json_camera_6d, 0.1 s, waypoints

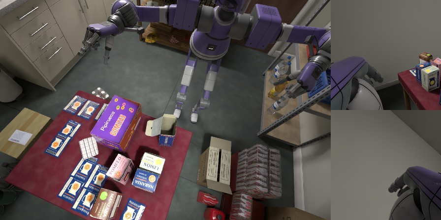R -245 -182 564, -40 90 17, -31 4 -95, 72, tips 15 -12 123, 16 106 124, 6 44 74, -10 40 66. L 441 -72 636, -54 45 71, 34 -65 68, 72, tips 15 12 123, 15 -105 124, 7 -44 74, -10 -40 66. Base. Camera 877, 7 -50 -87
{"right": {"position": [-0.245, -0.182, 0.564], "rotation": [0.859, 0.436, -0.267, -0.315, 0.040, -0.948], "gripper": 0.072, "thumb": [0.015, -0.012, 0.123], "index": [0.016, 0.106, 0.124], "middle": [0.006, 0.044, 0.074], "ring": [-0.010, 0.040, 0.066]}, "left": {"position": [0.441, -0.072, 0.636], "rotation": [-0.768, -0.609, -0.198, 0.343, -0.652, 0.676], "gripper": 0.072, "thumb": [0.015, 0.012, 0.123], "index": [0.015, -0.105, 0.124], "middle": [0.007, -0.044, 0.074], "ring": [-0.010, -0.040, 0.066]}, "base": [0.000, 0.000, 0.000]}

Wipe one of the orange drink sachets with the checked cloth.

{"right": {"position": [-0.231, -0.132, 0.669], "rotation": [0.673, 0.388, -0.630, -0.739, 0.306, -0.600], "gripper": 0.071, "thumb": [0.015, -0.012, 0.123], "index": [0.016, 0.106, 0.124], "middle": [0.006, 0.043, 0.075], "ring": [-0.010, 0.040, 0.066]}, "left": {"position": [0.441, -0.071, 0.636], "rotation": [-0.768, -0.609, -0.198, 0.343, -0.652, 0.676], "gripper": 0.072, "thumb": [0.015, 0.012, 0.123], "index": [0.015, -0.106, 0.124], "middle": [0.007, -0.044, 0.074], "ring": [-0.010, -0.040, 0.066]}, "base": [0.000, 0.000, 0.000]}
